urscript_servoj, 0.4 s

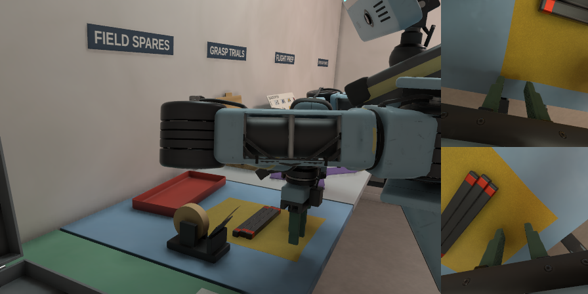R joints 117 26 -98 130 -98 85 -41, 336 -69 850, 2 0 -100, -56 -83 -1, 34. L joints 119 33 -102 142 81 -82 110, 288 111 849, -1 -1 -100, 1 -100 1, 34. Torso joints 376. Base. Camera 77 844 1199, 48 -85 -21, -87 -49 4
servoj([2.0415, 0.4541, -1.7029, 2.2727, -1.7104, 1.4850, -0.7212]) # right
rq_move(177) # right
servoj([2.0843, 0.5762, -1.7794, 2.4819, 1.4146, -1.4336, 1.9221]) # left
rq_move(177) # left
set_torso([0.376])
set_base([0.000, 0.000, 0.0000])

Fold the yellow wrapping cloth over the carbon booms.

servoj([2.0449, 0.5093, -1.7323, 2.3802, -1.7314, 1.4697, -0.9682]) # right
servoj([2.0820, 0.5828, -1.7797, 2.4842, 1.4119, -1.4297, 1.9170]) # left
set_base([0.000, 0.000, -0.0004])
